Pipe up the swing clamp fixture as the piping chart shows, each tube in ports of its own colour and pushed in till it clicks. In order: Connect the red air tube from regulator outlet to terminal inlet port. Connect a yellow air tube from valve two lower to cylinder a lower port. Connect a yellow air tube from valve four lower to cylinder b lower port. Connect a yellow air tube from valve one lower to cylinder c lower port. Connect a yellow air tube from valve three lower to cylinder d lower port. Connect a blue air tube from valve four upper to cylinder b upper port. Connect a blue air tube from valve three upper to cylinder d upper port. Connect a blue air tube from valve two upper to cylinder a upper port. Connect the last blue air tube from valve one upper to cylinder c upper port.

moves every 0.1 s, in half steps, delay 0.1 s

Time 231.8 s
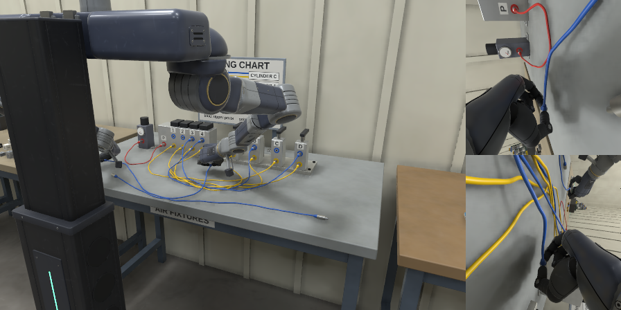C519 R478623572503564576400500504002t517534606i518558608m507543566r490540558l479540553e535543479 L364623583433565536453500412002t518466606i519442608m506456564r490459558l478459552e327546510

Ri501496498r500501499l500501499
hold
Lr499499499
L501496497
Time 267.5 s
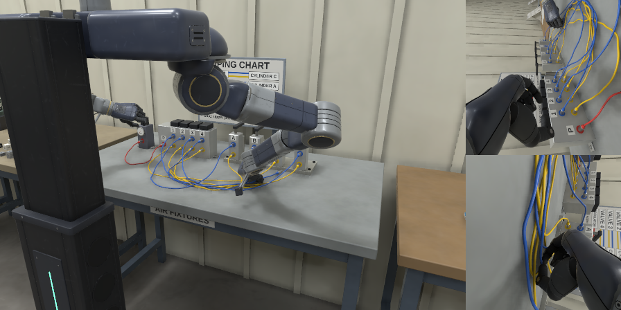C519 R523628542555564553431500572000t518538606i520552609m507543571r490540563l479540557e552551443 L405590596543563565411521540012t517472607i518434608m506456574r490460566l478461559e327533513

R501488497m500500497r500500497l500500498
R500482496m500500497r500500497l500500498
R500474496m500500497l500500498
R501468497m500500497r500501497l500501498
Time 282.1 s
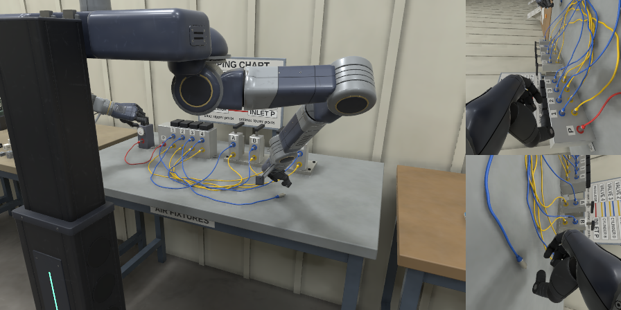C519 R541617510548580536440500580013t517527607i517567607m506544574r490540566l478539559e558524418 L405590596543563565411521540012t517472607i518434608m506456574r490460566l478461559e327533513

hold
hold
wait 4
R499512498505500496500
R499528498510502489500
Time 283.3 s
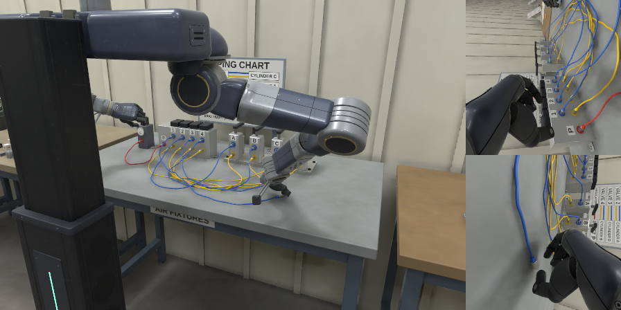C519 R542627510560567544442500581013t517527607i517567607m506544574r490540566l478539559e553547409 L405590596543563565411521540012t517472607i518434608m506456574r490460566l478461559e327533513

R499520498504500494500e486536489
R499510498e494516496
R499504498e498504501
Rt501501499
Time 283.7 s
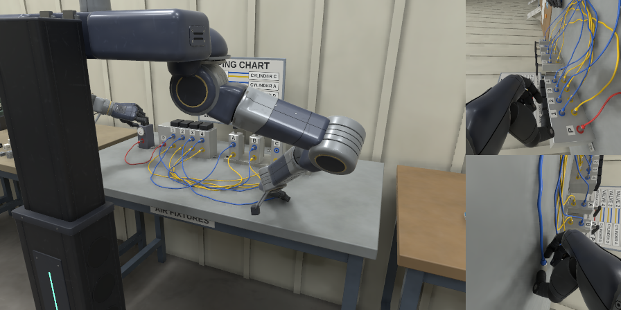C519 R541630511562564545442500581013t516527607i517567607m506544574r490540566l478539559e551552408 L405590596543563565411521540012t517472607i518434608m506456574r490460566l478461559e327533513

hold
Rt502504500i501496501
Rt501505500
Ri501495500
Ri500494499
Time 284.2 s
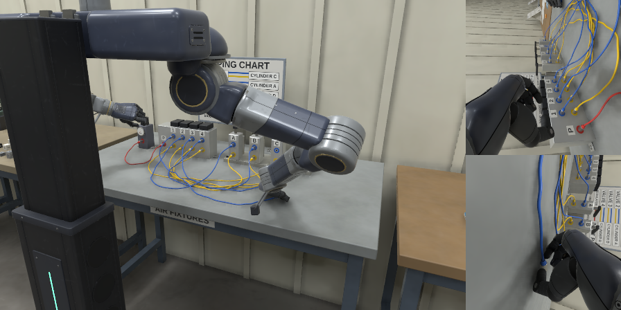C519 R541630511562564545442500581008t517531606i518564608m506544574r490540566l478539559e551551408 L405590596543563565411521540012t517472607i518434608m506456574r490460566l478461559e327533513

hold
Rt500501500i500495500
Rt500502500i500495500
hold
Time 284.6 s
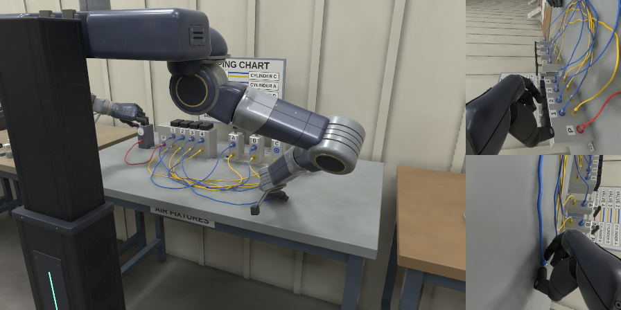C519 R541630511562564545442500581003t517533606i518560608m506544574r490540566l478539559e551551408 L405590596543563565411521540012t517472607i518434608m506456574r490460566l478461559e327533513

Rt500500499i500498499
Rt501503498i501496497m500500498r500500498l501500499
Rt501507496i501492495m500500497r500500497l501500497
Rt501508496m500500497r500500497
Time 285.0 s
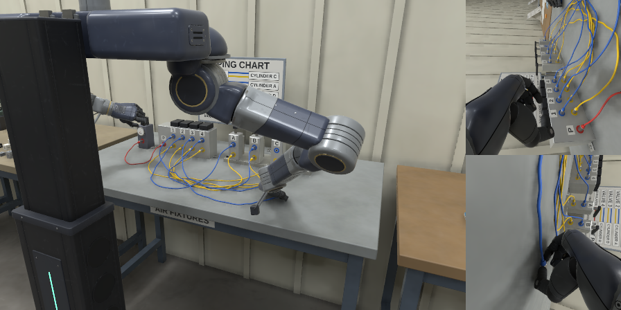C519 R541630511562564545442500581002t517534605i518558607m507544573r490540565l479539558e551551408 L405590596543563565411521540012t517472607i518434608m506456574r490460566l478461559e327533513

Rt501508496i502491496m500500497r500500497l501500498
R501496497m500500497r500500497l501501498
R501490497m500500497r500500497l500501498
R497478495t501507497i501492496m500500497r500500497l500500498
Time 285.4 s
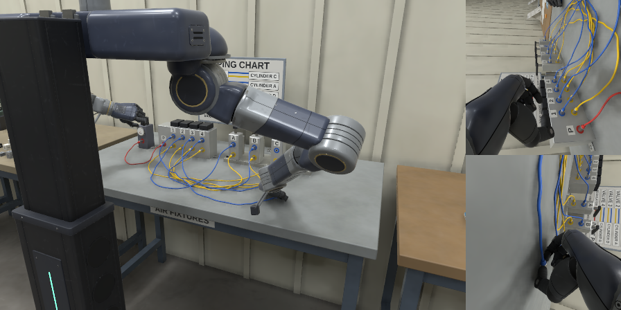C519 R541629510562565545442500581002t517534606i519558608m507544569r490540561l479540555e552550408 L405590596543563565411521540012t517472607i518434608m506456574r490460566l478461559e327533513

R493466494t501504499i500495498m500500497r500501497l500500498
R492464493t501503499i500496498m500500497l500501498
R492468493m500500497r500501498
R496482495m500501498r500501498l500501499
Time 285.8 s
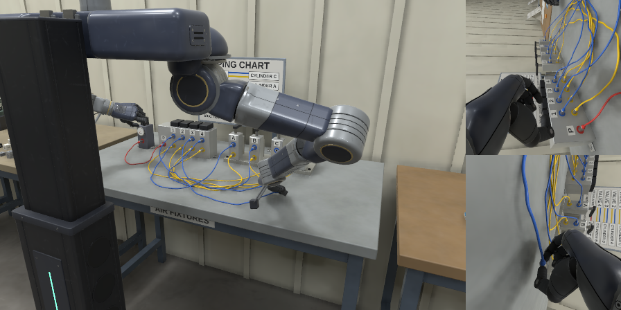C519 R540623509562565545442500581002t518534606i518558608m507544565r490541558l479541552e554544408 L405590596543563565411521540012t517472607i518434608m506456574r490460566l478461559e327533513

Rt500503498
hold
hold
R500490504500498500500
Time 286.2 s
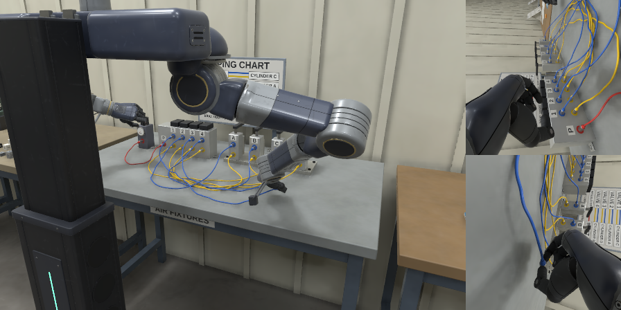C519 R540621509562564545442500581002t518534606i518558608m507545563r490542557l478541552e554543408 L405590596543563565411521540012t517472607i518434608m506456574r490460566l478461559e327533513

R502480514500496500500
R505466529500494500500
R508456540500490500500
R508444554500486500500
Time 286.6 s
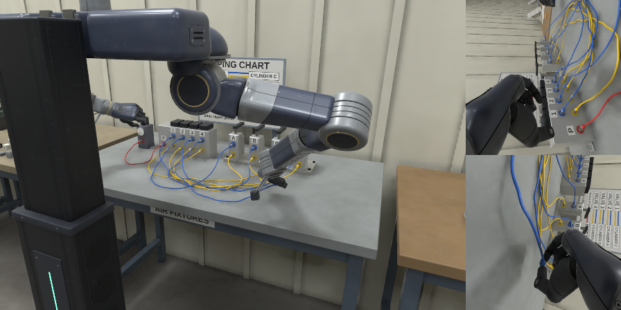C519 R541616514560564547439500579002t518534606i518558608m507545563r490542557l478541552e557536414 L405590596543563565411521540012t517472607i518434608m506456574r490460566l478461559e327533513

R508438563500484500500
R505440571503482501500
R500448575503480501500
R496460575500478500500r499501500
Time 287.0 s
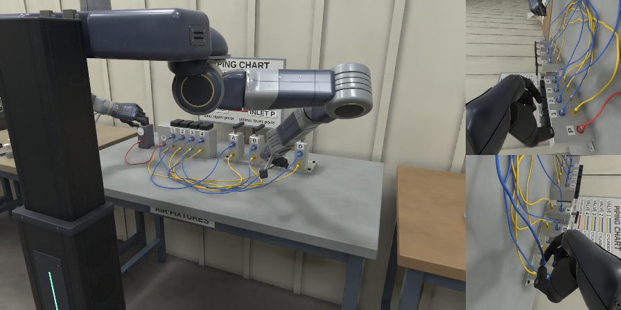C519 R542604529554565554429499570002t518534606i518558608m507545564r490542557l478541552e558524426 L405590596543563565411521540012t517472607i518434608m506456574r490460566l478461559e327533513

R491474575500476500500
R488494572502474499500
R485510567502472499500
R490526562500472500500t500504498i501495497
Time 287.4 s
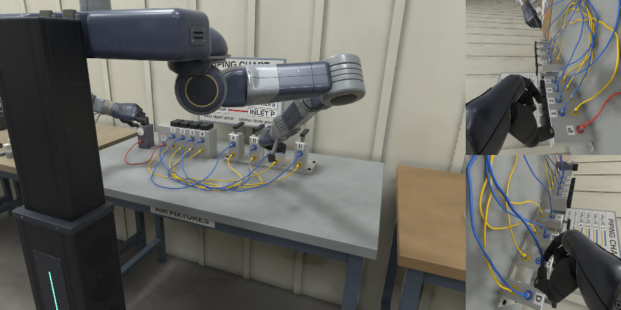C519 R539600547543564564417500556002t518534606i518558608m507545564r489543557l478542552e558527438 L405590596543563565411521540012t517472607i518434608m506456574r490460566l478461559e327533513

R496536562500474500500t500505498i501494497r500501499l500500499
R505536557503480501500t500506497m500500499e480578543
R511532550503486501500t500507497i501493496e478566537
R513520536500492500500t501508496i502492495e481540535
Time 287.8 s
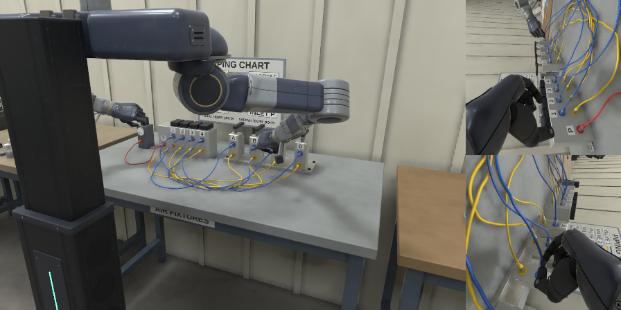C519 R539608561531564570409499541002t518534606i518558608m507545563r490543556l478542551e554542447 L405590596543563564411521540012t517472607i518434608m506456574r490460566l478461559e326533513

R510508526t500505498i501494497
R508502516t500503499i501496498
R504500509
Rm500500501
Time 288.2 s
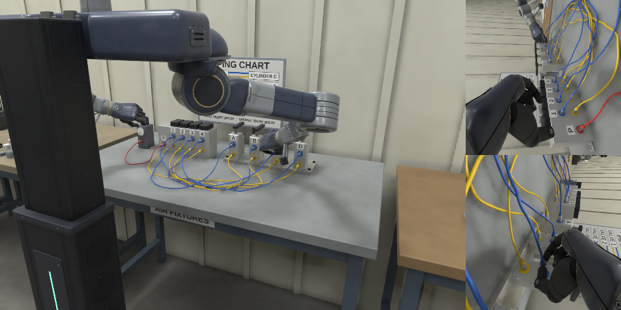C519 R541610566529565571408500538002t517534606i519558608m507545563r490543556l478542551e552545451 L405590596543563565411521540012t517472607i518434608m506456574r490460566l478461559e326533513

Rl501500501
hold
R501498497
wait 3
R501498497
hold
hold
R500498500498500501500
